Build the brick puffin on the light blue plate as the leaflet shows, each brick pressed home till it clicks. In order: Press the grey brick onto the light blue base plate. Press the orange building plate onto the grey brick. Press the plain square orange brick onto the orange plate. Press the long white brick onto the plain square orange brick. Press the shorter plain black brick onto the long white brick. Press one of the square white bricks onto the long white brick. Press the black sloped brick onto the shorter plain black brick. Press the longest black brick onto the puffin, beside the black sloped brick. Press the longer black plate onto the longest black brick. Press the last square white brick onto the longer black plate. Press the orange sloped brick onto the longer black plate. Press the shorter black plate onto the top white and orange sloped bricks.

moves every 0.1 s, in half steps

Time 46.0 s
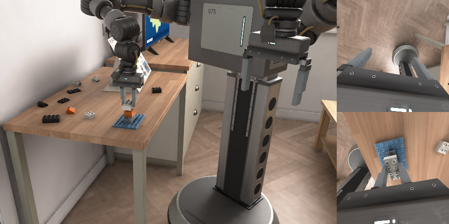C523 R463611525499600500402499520031e426515565 L555554405500600500431500573110e616471415

R500510500
R500508500
R500508500
R500506500
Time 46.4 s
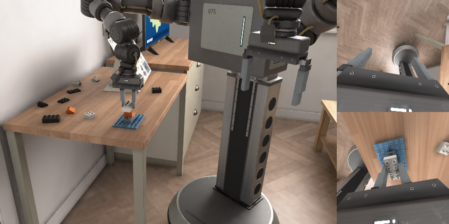C523 R463612525499600500402499519031e426517565 L555554405500600500431500573110e616471415

R500508500
R500510500
R500512500
R500516500
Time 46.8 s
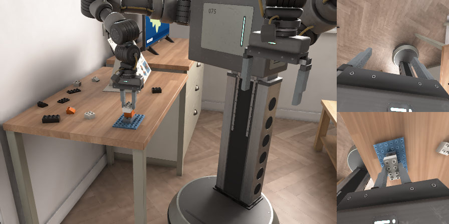C523 R463613525499600500402499519031e426517564 L556554405500600500431500573110e616471415

R500518500
hold
hold
R500510500
